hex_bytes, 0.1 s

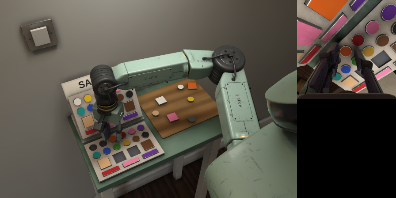R -134 790 604, 0 100 0, 95 0 -31, 33. Base. Camera 833, -1 72 70, 100 1 0

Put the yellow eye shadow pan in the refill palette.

86A8927D5800800800B6A800800800
